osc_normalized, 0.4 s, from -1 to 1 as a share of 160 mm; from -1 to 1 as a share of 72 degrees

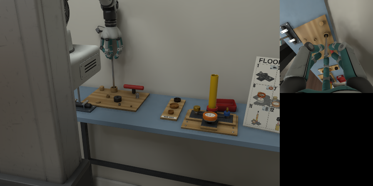R 756 87 974, 0 0 -100, 20 -98 0, 31, tips 0 -23 147, 24 -8 147, 14 19 147, -14 19 147, -22 -7 147. Base. Camera -592 -443 1356, 89 26 -38, 27 -96 -2

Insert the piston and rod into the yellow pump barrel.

[-0.002, -0.002, -0.052, 0.000, 0.000, 0.000, 0.79, 0.000, 0.024, -0.009, -0.015, 0.007, -0.012, -0.018, -0.024, -0.012, 0.017, -0.027, -0.011, 0.029, 0.010, -0.011, 0.000, 0.000, 0.000]
